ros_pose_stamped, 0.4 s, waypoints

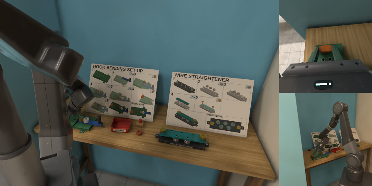R 489 -28 44, 43 56 -71, 80 -60 0, 43. Base. Camera -418 -97 659, 80 -35 -50, -39 -92 1
pose: {position: {x: 0.4891, y: -0.0280, z: 0.0443}, orientation: {x: -0.827, y: -0.412, z: -0.343, w: 0.170}}
gripper: {position: 0.0434}
base: {forward: 0.0000, left: 0.0000, turn_left: 0.000}

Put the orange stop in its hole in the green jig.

pose: {position: {x: 0.4893, y: -0.0283, z: 0.0438}, orientation: {x: -0.827, y: -0.412, z: -0.343, w: 0.171}}
gripper: {position: 0.0583}
base: {forward: -0.0002, left: -0.0002, turn_left: 0.000}
